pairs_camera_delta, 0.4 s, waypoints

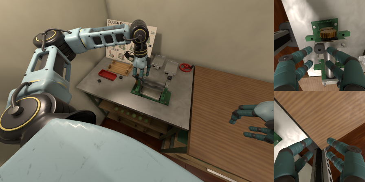R 385 123 329, 0 55 83, 52 71 -48, 32, tips 19 -24 131, 19 24 131, -19 24 131, -19 -25 131. L 31 -84 512, 10 60 79, 50 -72 49, 31, tips 19 24 131, 19 -23 131, -19 -23 131, -19 23 131. Base. Head 29 56. Camera 557, 0 -56 -83

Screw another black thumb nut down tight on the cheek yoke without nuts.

R: position x=+0 y=+0 z=+0 rotation rx=-0.6 ry=+0.2 rz=-0.2 grip=-1 thumb thumb_x=+0 thumb_y=-1 thumb_z=+0 index index_x=+0 index_y=-1 index_z=+0 middle middle_x=+0 middle_y=+1 middle_z=+0 ring ring_x=+0 ring_y=-1 ring_z=-1 | L: position x=+0 y=-15 z=+10 rotation rx=-0.1 ry=-36.1 rz=-53.9 grip=-1 thumb thumb_x=+0 thumb_y=-1 thumb_z=-1 index index_x=+0 index_y=+0 index_z=+0 middle middle_x=+0 middle_y=+0 middle_z=+0 ring ring_x=+0 ring_y=-1 ring_z=+0 | base forward=+0 left=+0 turn_left=-0.1 | head pan=-0.1 tilt=+0.0
